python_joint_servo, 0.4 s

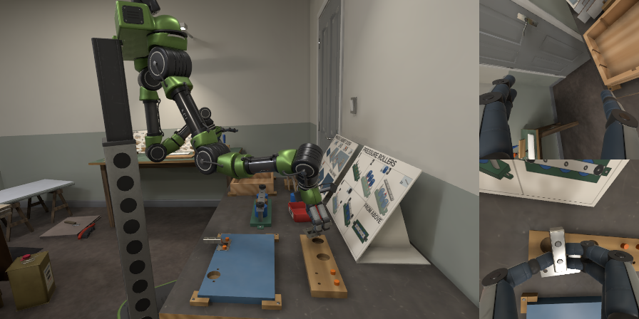R joints 62 22 77 33 -109 55, 381 -666 65, 14 -21 -97, -40 -90 14, 11, tips 0 -14 127, 12 14 130, -12 14 130. L joints 1 -8 137 11 -108 16, 512 205 245, 86 1 -51, -49 -28 -83, 126, tips 0 75 145, 12 -74 147, -12 -74 147. Torso joints 686. Base. Camera -157 -1220 443, 44 88 -20, 89 -46 -5
right.servo_j([1.091, 0.383, 1.347, 0.583, -1.908, 0.957])
right.gripper.move(0.011)
right.move_thumb(0.000, -0.014, 0.127)
right.move_index(0.012, 0.014, 0.130)
right.move_middle(-0.012, 0.014, 0.130)
left.servo_j([0.010, -0.148, 2.399, 0.184, -1.886, 0.271])
left.gripper.move(0.126)
left.move_thumb(0.000, 0.075, 0.145)
left.move_index(0.012, -0.074, 0.147)
left.move_middle(-0.012, -0.074, 0.147)
torso.move(0.686)
base.move(0.000, 0.000, 0.000)

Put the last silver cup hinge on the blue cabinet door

right.servo_j([1.224, 0.109, 1.724, 0.413, -1.894, 0.290])
right.gripper.move(0.000)
right.move_thumb(0.000, 0.001, 0.118)
right.move_index(0.012, 0.000, 0.123)
right.move_middle(-0.012, 0.000, 0.123)
left.servo_j([0.008, -0.147, 2.397, 0.183, -1.886, 0.272])
base.move(0.000, 0.000, 0.001)
